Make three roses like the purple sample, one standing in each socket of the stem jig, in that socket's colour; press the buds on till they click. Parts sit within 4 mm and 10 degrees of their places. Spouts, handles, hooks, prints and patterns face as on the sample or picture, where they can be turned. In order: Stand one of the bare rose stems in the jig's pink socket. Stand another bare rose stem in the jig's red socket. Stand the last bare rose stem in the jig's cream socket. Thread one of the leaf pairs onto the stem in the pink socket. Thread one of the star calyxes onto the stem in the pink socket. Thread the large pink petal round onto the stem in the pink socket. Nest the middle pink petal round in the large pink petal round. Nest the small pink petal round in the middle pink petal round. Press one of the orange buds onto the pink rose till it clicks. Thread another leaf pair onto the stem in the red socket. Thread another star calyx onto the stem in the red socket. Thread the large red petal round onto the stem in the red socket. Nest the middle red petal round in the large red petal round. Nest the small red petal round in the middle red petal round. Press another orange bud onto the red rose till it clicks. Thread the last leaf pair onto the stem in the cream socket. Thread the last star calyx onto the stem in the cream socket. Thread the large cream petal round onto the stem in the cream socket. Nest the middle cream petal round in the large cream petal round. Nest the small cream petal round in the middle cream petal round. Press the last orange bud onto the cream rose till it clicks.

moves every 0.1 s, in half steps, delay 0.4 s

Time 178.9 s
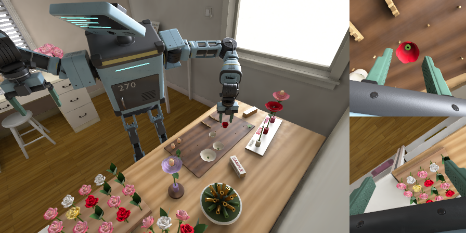C539 R367589384499600500593501537110e308542433 L562680453501600500600499495048e571596523

L500522500
L500514500
hold
hold
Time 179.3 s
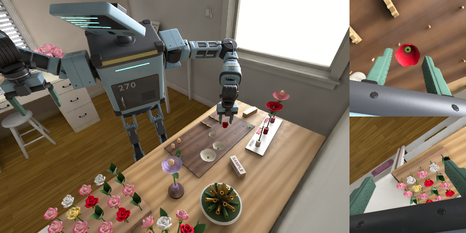C539 R367589384499600500593501537110e308542433 L562684453501600500600499495048e571598522

L500500500500500500497
L500500500500500500496
hold
L500498500500500500497
hold
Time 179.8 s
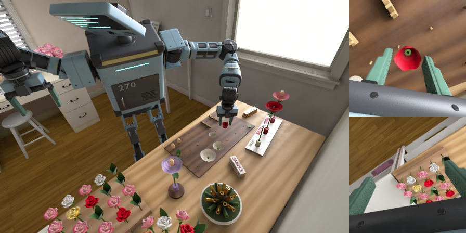C539 R367589384499600500593501537110e308542433 L562686453501600500600499495048e571598521

L500500500498500501497
hold
L501500502500500500497
hold
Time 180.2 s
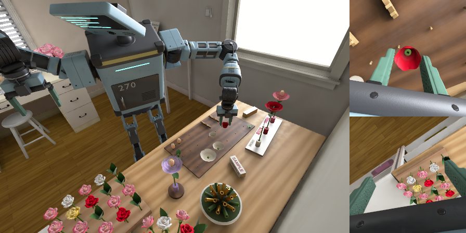C539 R367589384499600500593501537110e308542433 L562686453501600500600499495041e571598521

hold
hold
hold
L500482500
L502462499
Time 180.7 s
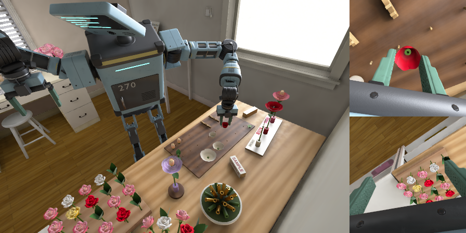C539 R367589384499600500593501537110e308542433 L562686453500600500600500495038e571598522

L504438499
L505420496
L515408495
L523406492
L535406490
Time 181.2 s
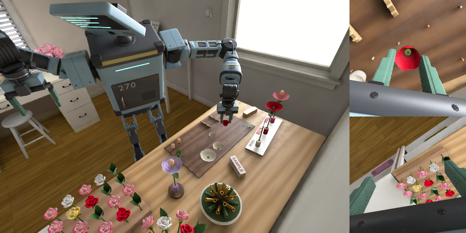C539 R367589384499600500593501537110e308542433 L562676453500600499600500495038e571596524

L543410484
L553416481
L560424478e507490478
L568430476
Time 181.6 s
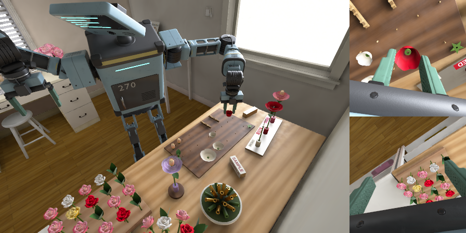C539 R367589384499600500593501537110e308542433 L568655451500600499600500495038e570591527

L575436473501500497500
L579450472
L584456468
L590464466
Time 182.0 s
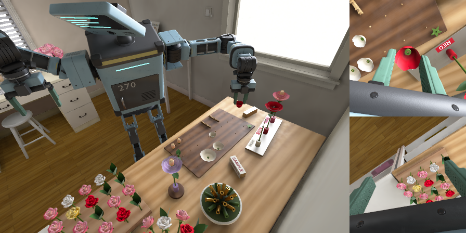C539 R367589384499600500593501537110e308542433 L580640447500600499600500495038e571589523

L592476467
L590492468
L581506471
L555520480
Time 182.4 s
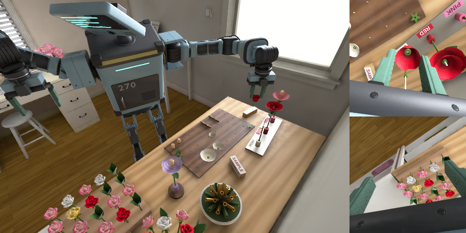C539 R367589384499600500593501537110e308542433 L600629439500600500600500495038e573589511

L529528492
L510522499
hold
L500502500
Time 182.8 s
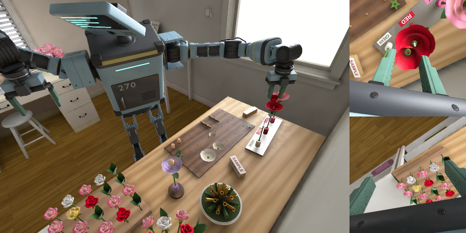C539 R367589384499600500593501537110e308542433 L615631434500600500600500495038e572589497

hold
hold
hold
L501502502
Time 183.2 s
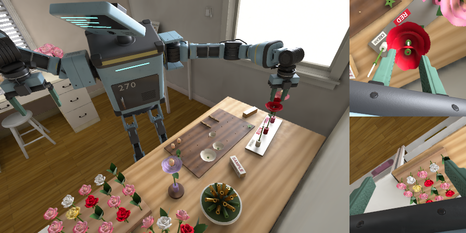C539 R367589384499600500593501537110e308542433 L615633434501600500600499495038e572590496

L501506504
L499508504
L499510504e501496508
L501510502
L501508502
L498510501
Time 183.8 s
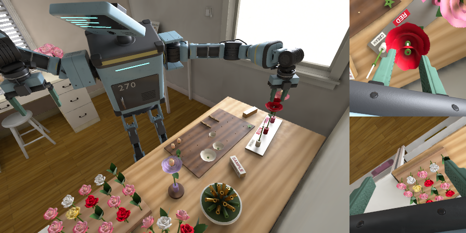C539 R367589384499600500593501537110e308542433 L615634435501600500600499495038e572590497

L500510500
L500510500
L500510500
L500510500
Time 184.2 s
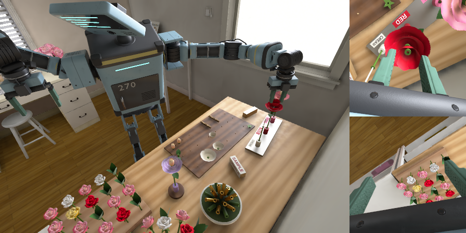C539 R367589384499600501593501537110e308542433 L615636435501600500600499495038e572590498

L500510500
L500508500
hold
hold
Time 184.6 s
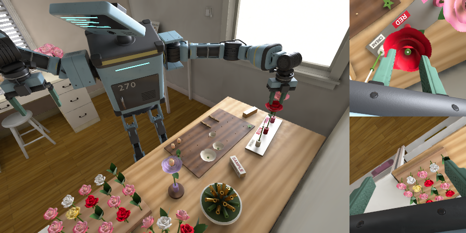C539 R367589384499600500593501537110e308542433 L615639435501600500600499495038e572591498

hold
L500500500500500500508
hold
hold
hold
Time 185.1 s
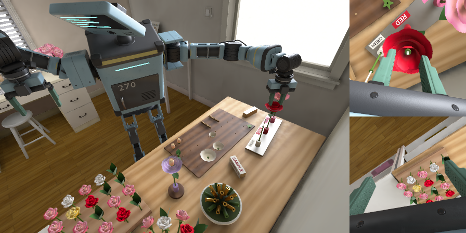C539 R367589384499600500593501537110e308542433 L615640435501600500600499495038e572591498

hold
hold
L494480500
L483462500
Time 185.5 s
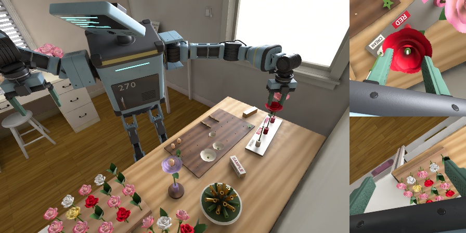C539 R367589384499600500593501537110e308542433 L615640435501600500600499495046e572591498

L450466497
L417484494
L398502494
L391512492499500503484
L391522492
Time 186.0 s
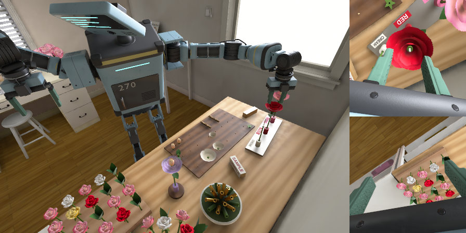C539 R367589384499600500593501537110e308542433 L613634435501600500600499495046e572590501

L391526492e500500513
L393530492
L392530490
L393532492
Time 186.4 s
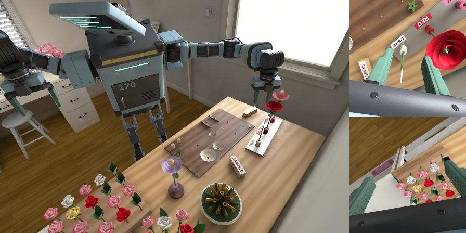C539 R367589384499600501593501537110e308542433 L591635433501600499600499495036e573591508

L393534492
L395536491
L397536492500500500500
L397538492e495516457
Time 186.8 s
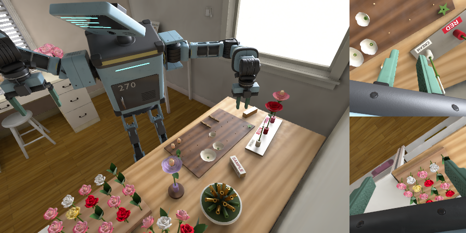C539 R367589384499600500593501537110e308542433 L568641431501600499600499495030e573593507

L397538490e494514447
L397538492e490522442
L397540492
L399540491
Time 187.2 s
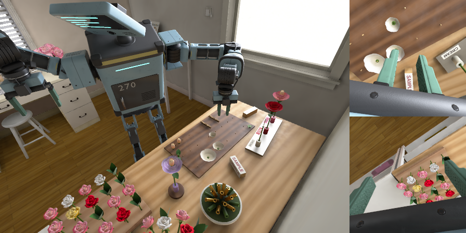C539 R367589384499600500593501537110e308542433 L545649429501600499600499495030e572596500

L400544493
L402546493
L402548493
L408550493e457540433
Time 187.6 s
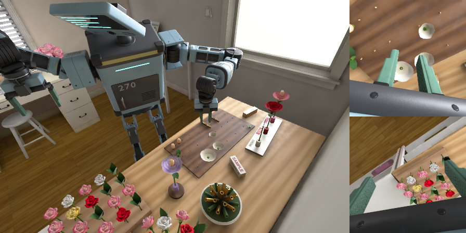C539 R367589384499600500593501537110e308542433 L522658427501600499600499495030e569603486

L419552493
L445548494
L471540497
L491522499
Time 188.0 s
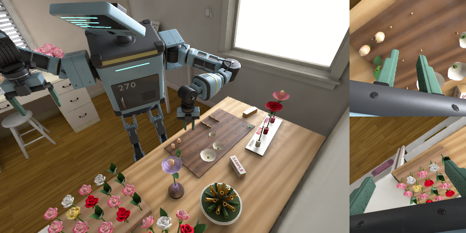C539 R367589384499600500593501537110e308542433 L499670425501600499600499495030e560612470

L500508500
hold
hold
L500506500
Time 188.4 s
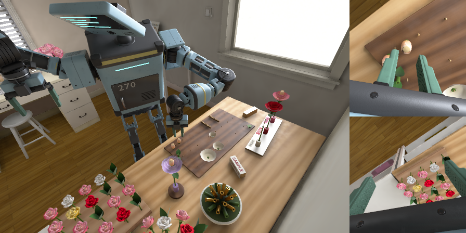C539 R367589384499600500593501537110e308542433 L491678425501600499600499495030e555618465

L500516500
L500524500
L500524500
L500520500
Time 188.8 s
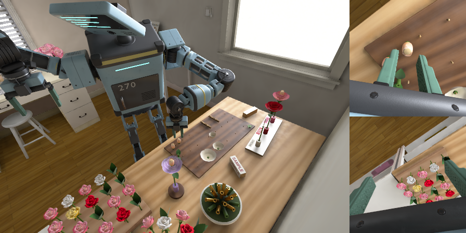C539 R367589384499600500593501537110e308542433 L491678425501600499600499495030e555618465

L500516500
L498510501
hold
L500500500
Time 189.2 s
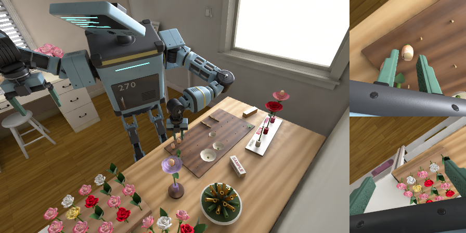C539 R367589384499600500593501537110e308542433 L491683425501600499600499495030e554621466

L500500500500500500470
hold
hold
hold
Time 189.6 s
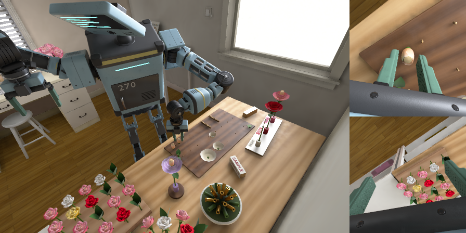C539 R367589384499600500593501537110e308542433 L491685425501600499600499495030e554621466

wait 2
L502480499
L506460500
L530446502
L559442504e539452533
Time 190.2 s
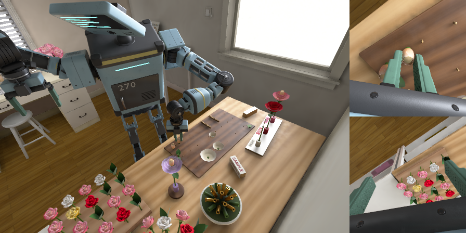C539 R367589384499600500593501537110e308542433 L491685425501600499600499495019e554621466

L579442506
L586446508
L590448508
L592450507
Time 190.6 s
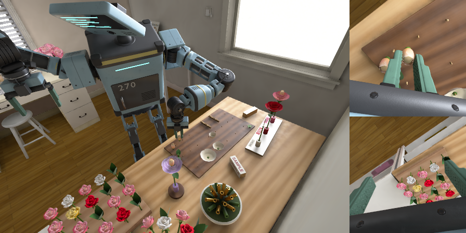C539 R367589384499600500593501537110e308542433 L497674425501600499600499495019e559614470

L594452507
L596452506
L596454506
L594454507
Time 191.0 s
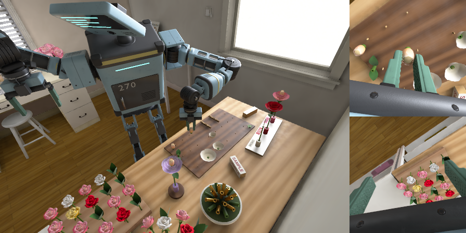C539 R367589384499600500593501537110e308542433 L514664427501600499600499495019e568605484

L594456507e508468546
L596456506
L596458506
L596460506
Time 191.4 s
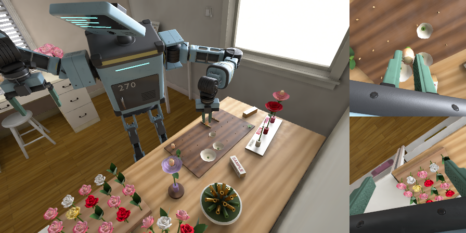C539 R367589384499600500593501537110e308542433 L535653428501600499600499495019e572598497

L598460505
L598460507
L598464507
L598464507
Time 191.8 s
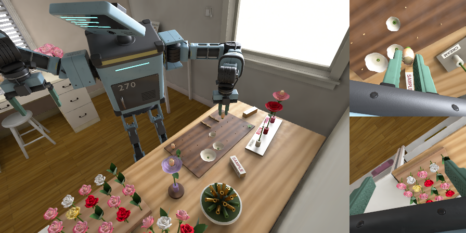C539 R367589384499600501593501537110e308542433 L555644430500600499600500495019e573593505

L600466507
L600468507e501486485
L600470507e501484478
L602474506
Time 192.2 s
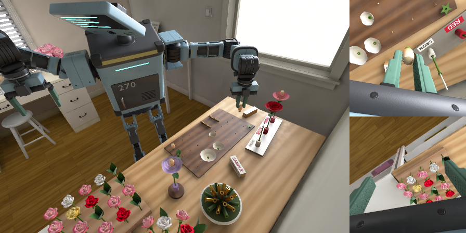C539 R367589384499600500593501537110e308542433 L577635432500600500600500495019e573591508

L598486505
L589500506
L563518503
L532528499
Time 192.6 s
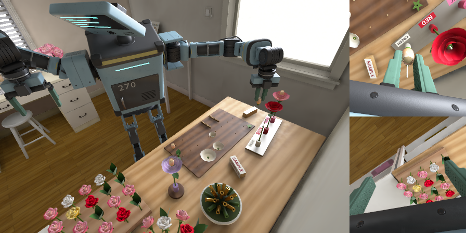C539 R367589384499600500593501537110e308542433 L599628434500600500600500495019e573588503

L510522499
hold
hold
hold
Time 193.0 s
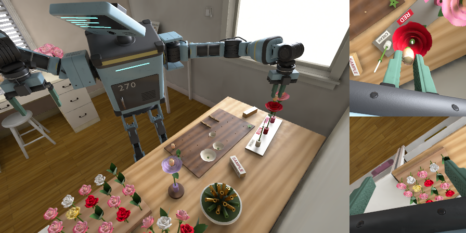C539 R367589384499600500593501537110e308542433 L615630435500600500600500495019e572589497

L500504500
L500508500
L499510503
L499512503
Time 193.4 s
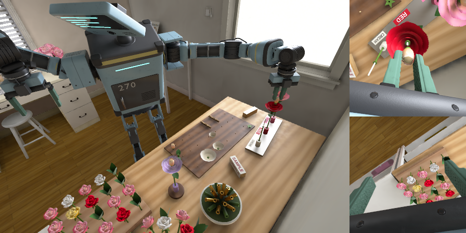C539 R367589384499600500593501537110e308542433 L616631435501600500600499495019e572589497

L500512500
L500510500
L500510500
L500512500
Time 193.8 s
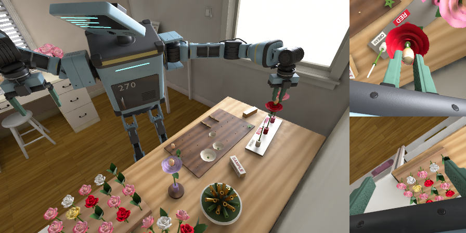C539 R367589384499600500593501537110e308542433 L616634435501600500600499495019e572590498

L498512501
L498512501
L500508500
hold
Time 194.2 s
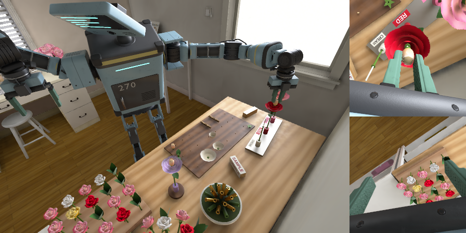C539 R367589384499600500593501537110e308542433 L616636435501600500600499495019e572590498

hold
L500506500503500501500
L500510500
L500512500
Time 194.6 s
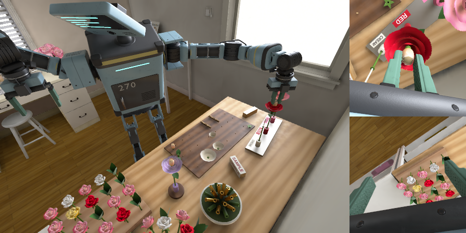C539 R367589384499600500593501537110e308542433 L615637435501600500600499495019e572591498

L500514500
hold
hold
L503508501
L503504501
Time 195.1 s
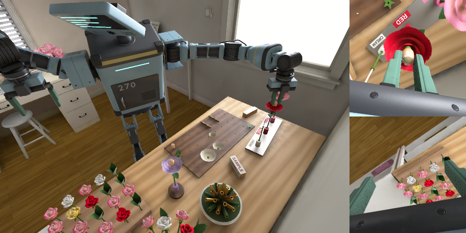C539 R366589385499600500593501537110e308542433 L615638435500600500600500495019e572591498

L500498500
L500494500
hold
hold
hold
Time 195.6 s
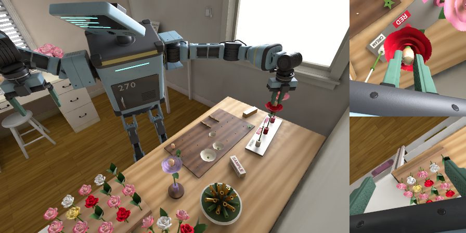C539 R367589384499600501593501537110e308542433 L615638435500600501600500495019e572591498

hold
L500504500
L500506500
hold
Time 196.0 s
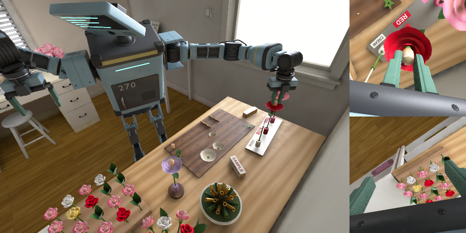C539 R367589384499600500593501537110e308542433 L615637435500600501600500495019e572591497

L500502500
hold
hold
hold
hold
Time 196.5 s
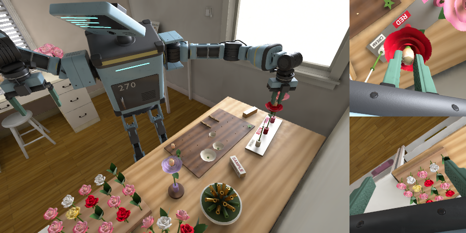C539 R367589384499600500593501537110e308542433 L615638435500600501600500495019e572591497

hold
L501504502
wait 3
L500504500500500500512
hold
hold
L500498500
hold
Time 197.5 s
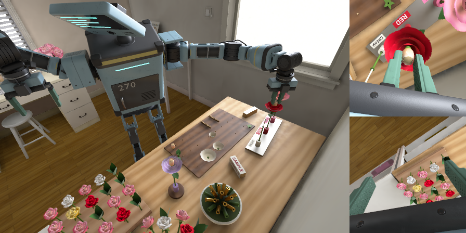C539 R367589384499600500593501537110e308542433 L615638435500600500600500495027e572591498

hold
hold
hold
L500480500
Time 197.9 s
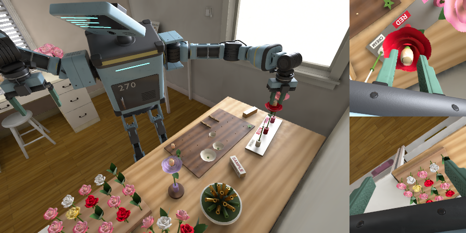C539 R367589384499600500593501537110e308542433 L615638435500600500600500495031e572591498

L493462498
L464462489499498498500
L432474482e502490523
L411494477
L401510474501500502489
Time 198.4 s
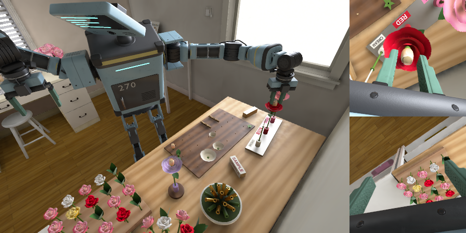C539 R367589384499600500593501537110e308542433 L615635435500600500600500495031e572590498

L397522473
L397526473
L399530472
L399532472e498506484
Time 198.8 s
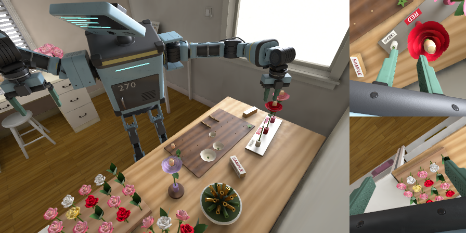C539 R367589385499600500593501537110e308542433 L597632430501600500600499496031e573590501

L401534474500498500500
L401532474
L401536474
L401536474499500503500
